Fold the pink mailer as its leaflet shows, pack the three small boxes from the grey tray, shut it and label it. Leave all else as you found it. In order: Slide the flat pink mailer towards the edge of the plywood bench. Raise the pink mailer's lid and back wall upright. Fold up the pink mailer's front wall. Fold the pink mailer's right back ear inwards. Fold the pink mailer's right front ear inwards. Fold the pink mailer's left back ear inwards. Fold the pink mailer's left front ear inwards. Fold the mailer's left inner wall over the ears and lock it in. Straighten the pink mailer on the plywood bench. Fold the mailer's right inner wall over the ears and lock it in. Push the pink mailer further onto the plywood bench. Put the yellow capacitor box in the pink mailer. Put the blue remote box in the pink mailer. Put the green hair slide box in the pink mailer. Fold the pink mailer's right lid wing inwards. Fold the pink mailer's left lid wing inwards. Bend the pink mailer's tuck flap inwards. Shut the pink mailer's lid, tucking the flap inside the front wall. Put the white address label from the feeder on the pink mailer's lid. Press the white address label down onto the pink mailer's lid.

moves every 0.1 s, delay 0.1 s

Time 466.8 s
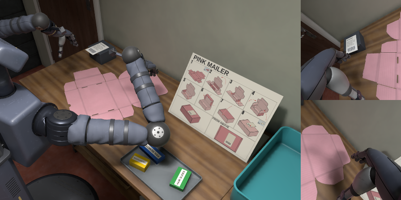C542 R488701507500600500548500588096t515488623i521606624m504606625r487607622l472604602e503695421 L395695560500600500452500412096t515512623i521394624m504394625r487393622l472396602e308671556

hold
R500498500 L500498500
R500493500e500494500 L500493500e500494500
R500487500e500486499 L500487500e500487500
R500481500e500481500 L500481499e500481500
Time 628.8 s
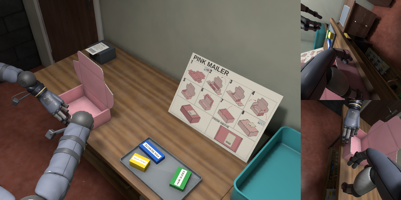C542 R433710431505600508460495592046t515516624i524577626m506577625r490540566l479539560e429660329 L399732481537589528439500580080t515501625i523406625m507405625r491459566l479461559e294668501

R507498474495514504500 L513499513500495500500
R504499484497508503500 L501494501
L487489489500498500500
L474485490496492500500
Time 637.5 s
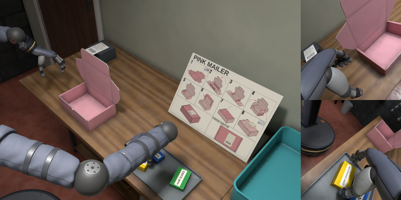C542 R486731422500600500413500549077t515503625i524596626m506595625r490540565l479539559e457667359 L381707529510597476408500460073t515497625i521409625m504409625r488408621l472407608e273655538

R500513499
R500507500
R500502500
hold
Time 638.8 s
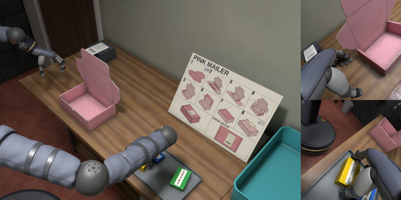C542 R486737422500600500413500549067t516507624i523589626m506589625r490540566l479539560e457669360 L381707529510597476408500460073t515497625i521409625m504409625r488408621l472407608e273655538

Rt500505500i500499500m500498500l500500499
Rt501511500i500499500m500496500r500500497l500500498
Rt501515500i500497500m500494499l501500497
Rr500500497
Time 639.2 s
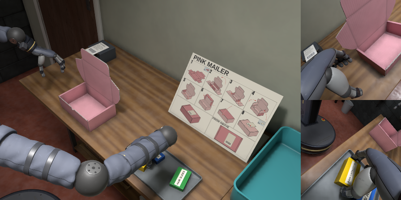C542 R486737422500600500413500549066t515508624i524589626m506589625r490540565l478539559e457669360 L381707529510597476408500460073t515497625i521409625m504409625r488408621l472407608e273655538

R500494500i500494500m500492499r500500497l501501497
R500484500r500500497
R500470501r500500497l501500498
R499457501500501500500r500500497l500500498
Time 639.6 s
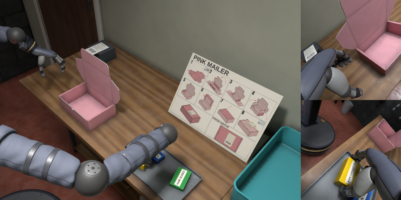C542 R486733422500600500413500549065t515509624i524589625m506588625r490540561l479540555e457668359 L381707529510597476408500460073t515497625i521409625m504409625r488408621l472407608e273655538

R492456509500506500500
R480464523500514500500i499495500r500501497l500500498e499486488
R470478535500521500500e498490489
R464491542500525501500t501512499l500501498e498497493
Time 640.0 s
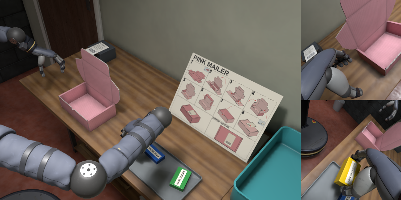C542 R480716429501600500421501561065t515509625i524588625m506588625r490540558l479540553e457662355 L381707529510597476408500460073t515497625i521409625m504409625r488408621l472407608e273655538

R461499545500527501500e499500497
R460501546500527500500r499501499
R460500547501527500500
R460500547501528500500
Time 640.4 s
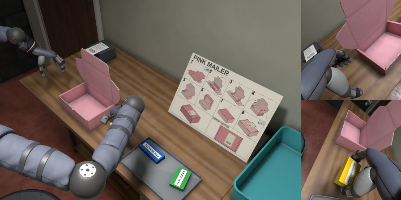C542 R464715449500600499451501587065t516509624i523589625m506588625r490541557l478541552e456662354 L381707529510597476408500460073t515497625i521409625m504409625r488408621l472407608e273655538

R460501547501528500500r500502499l500501499
R460500547501528500500
R460500547501528500500
R460500547501528499500
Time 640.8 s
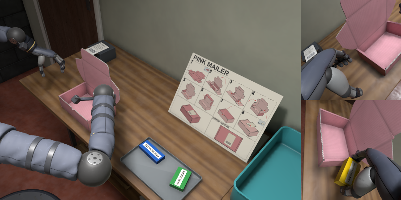C542 R446715469500600499490501600065t516509624i523589625m506588625r490543556l478542551e459664364 L381707529510597476408500460073t515497625i521409625m504409625r488408621l472407608e273655538

R460500547500528499500e501511560
R460500547500528500500
R461500547501528500500
R461500546501528500500
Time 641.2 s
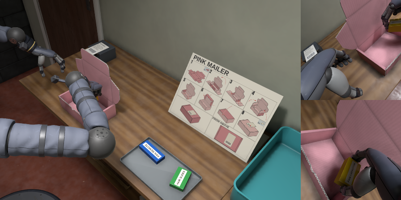C542 R429715489500600499531501595065t516509624i523589625m506588625r490543556l478542551e459669390 L381707529510597476408500460073t515497625i521409625m504409625r488408621l472407608e273655538

R461500546500528500500
R460500546500527500500e461507574
R468500535500521499500e466502555
R485500516500510499500e482500526
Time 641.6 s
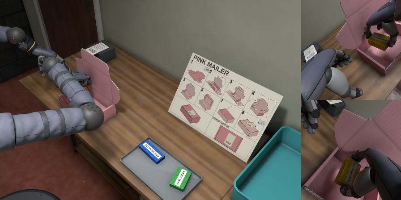C542 R412715509499600500566501575065t516509624i523589625m506588625r490543556l478542551e446674422 L381707529510597476408500460073t515497625i521409625m504409625r488408621l472407608e273655538

R497500502501503500500
hold
hold
R501512500
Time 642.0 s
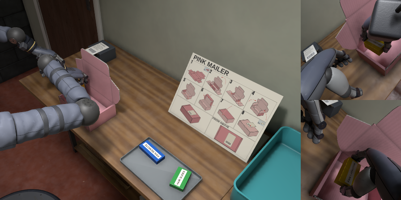C542 R410715511500600500570500571065t516509624i523589625m506588625r490543556l478542551e441675428 L381707529510597476408500460073t515497625i521409625m504409625r488408621l472407608e273655538

R500524501
R500531500
R501532499
R500529499e497511497
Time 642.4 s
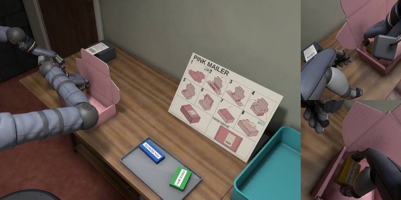C542 R410726511500600500570500571065t516509624i523589625m506588625r490543556l478542551e440679427 L381707529510597476408500460073t515497625i521409625m504409625r488408621l472407608e273655538

R500525500
R500518500
R500512499
R500506500
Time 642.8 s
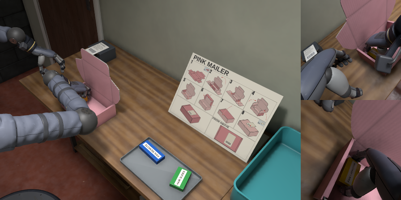C542 R410735511500600500570500571065t516509624i523589625m506588625r490543556l478542551e439684426 L381707529510597476408500460073t515497625i521409625m504409625r488408621l472407608e273655538

Rt499512499
hold
hold
hold
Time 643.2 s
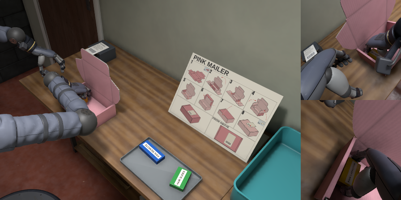C542 R410736511500600500570500571065t515509624i523588625m506588625r490543556l478542551e439684425 L381707529510597476408500460073t515497625i521409625m504409625r488408621l472407608e273655538

R500499499
hold
R500499500
R500499500
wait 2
Rt500506500i500497500m500497500
Rt500501500i500499500m500499500
Rt500498500i500502500m500502500
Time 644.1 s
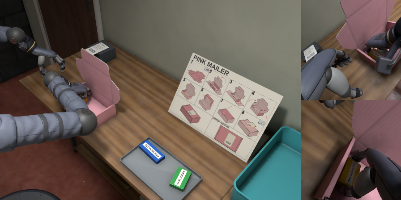C542 R410736511500600500570500571065t515508624i523589625m506588625r490543556l478542551e439684425 L381707529510597476408500460073t515497625i521409625m504409625r488408621l472407608e273655538

Rt500497500i500503500m500503500
Rt500497500i500504500m500504500
Rt500497500i500504500m500504500
Rt500496500i500501500m500501500r500498503l500499503
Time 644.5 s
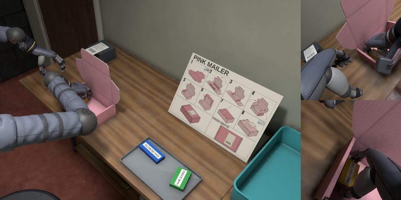C542 R410736511500600500570500571072t515505624i523592625m506592625r490543556l478542551e439684425 L381707529510597476408500460073t515497625i521409625m504409625r488408621l472407608e273655538

Rr500499503
R500495500r500498507l501498506
R500487500i500499500r500500504l501499503
R500477500r500499502
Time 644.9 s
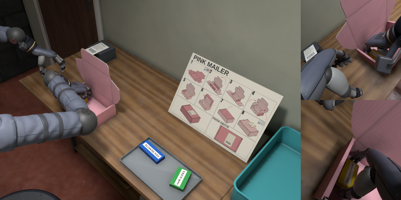C542 R410735511500600500570500571076t515502624i523593625m506593625r490541561l478540555e439684425 L381707529510597476408500460073t515497625i521409625m504409625r488408621l472407608e273655538

R500469499r500500502l500500502e505484504
R500463499e505480506
R500460500e504480507
R499470500r500500502l500500502
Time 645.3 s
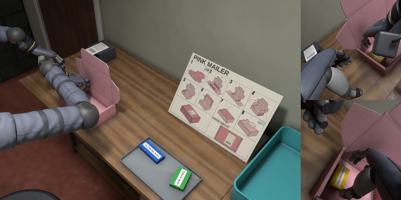C542 R411720511500600501570500571076t515501624i523592625m506593625r490541564l478540558e441678427 L381707529510597476408500460073t515497625i521409625m504409625r488408621l472407608e273655538

R499486500
R500497500
Rr500499501
Rl501499501
R510500489t500509500i500491500m500492500 Lt500494499i500509500m500508500r500509500l500508501
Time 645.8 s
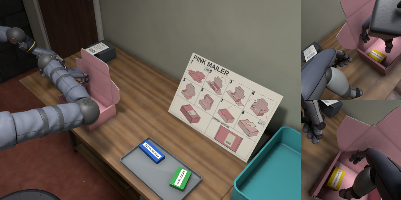C542 R410715511500600500570500571076t515501624i523592625m506593625r490541565l478540559e442674428 L381707529510597476408500460073t515497625i521409625m504409625r488408621l472407608e273655538

R527499470500501500500t500512500i500488500m500488500 Lt500490499i500513500m500512500r500512500l500512501
R539499456t500505500i500498500m500498500e529498452 Lt500490500i500512500m500512500r500512500l500513501
R543499452500501500500t501518499i500493500m500492499r500500498l500501498e529495445 Lt500489500i500512500m500512500r500512500l500512500
R542499452499501500500t500502500i500498500m500498500r499500500l500500499e524495443 Lt500489500i500512500m500512500r500512500l500512500
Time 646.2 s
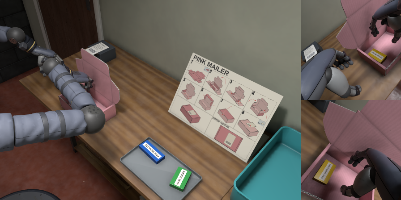C542 R420714500500600501571499571058t515511624i523583625m506584625r490540566l479539560e449674416 L381707529510597476408500460053t515489624i521421625m504419625r488419621l472419609e273655538

R541499453499501500500t501516498i500489499m500489498r500500499l500500498e519494441 Lt500490500i500511500m500511500r500511500l500506500
R542499454500501500500t500495500i500499500m500499500r500500501l500500501e514492439 Lt500490500i500505500m500505500r500505500l500505500
R542499453500502500500i500501500e510489437 Lt500499500i500502500r500504500
R543499454m500503501 Lt501486497i500509498m500505499r500502500
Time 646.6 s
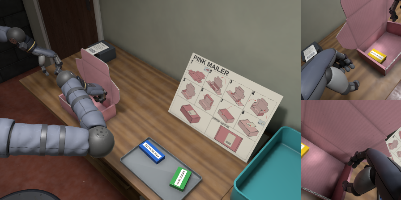C542 R436714482500600500572499570042t515521624i523577625m506578624r490540565l479539558e458671389 L381707529510597476408500460031t515478624i521432625m504432625r488431622l472429609e273655538

R544500455499501501500 Lt500498500i500501500m500501500
R546501458499501501500 Lt501486497i500506499m500504499
R548501461500501500500 Lt499504501i500496501m500499500
R551503464500501500500
